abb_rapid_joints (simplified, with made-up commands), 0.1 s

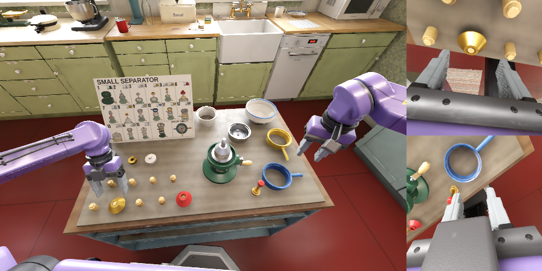R joints 156 64 33 119 83 101 -150, 422 -301 234, 0 0 -100, -36 -93 0, 40. L joints 122 80 45 121 -35 -115 -95, 321 332 96, -43 -7 -90, 16 -99 0, 75. Torso joints 660. Base. Camera 127 5 642, 65 4 -76, 6 -100 0
T_ROB_R: MoveAbsJ [155.9,63.8,33.2,119.2,82.5,101.3,-149.8], v10, fine, tool0;
T_ROB_R: g_MoveTo 39.6;
T_ROB_L: MoveAbsJ [122.0,80.2,45.3,120.9,-34.9,-115.0,-95.3], v10, fine, tool0;
T_ROB_L: g_MoveTo 74.8;
Set_torso [659.7];
Set_base [0.0,0.0,0.0];

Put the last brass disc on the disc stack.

T_ROB_L: MoveAbsJ [121.3,81.4,44.7,121.2,-37.0,-114.7,-96.2], v100, fine, tool0;
Set_base [-0.1,0.0,0.0];
